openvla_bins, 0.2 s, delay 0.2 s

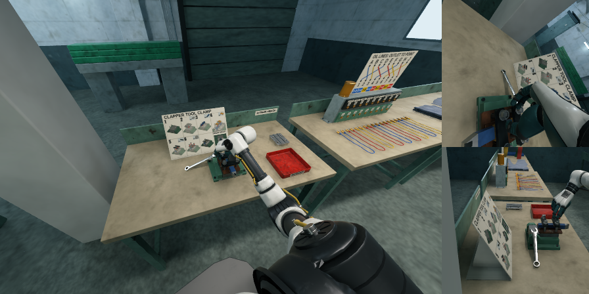R 18 57 779, 11 60 79, -91 -26 32, 32, tips 15 23 125, 23 70 126, 6 71 125, -10 40 66, -22 39 60. Base. Camera 1568, 0 -76 -65

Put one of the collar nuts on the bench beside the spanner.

129 134 134 128 128 128 87 128 128 128 128 128 128 128 128 128 128 128 128 128 128 128 128 128 128
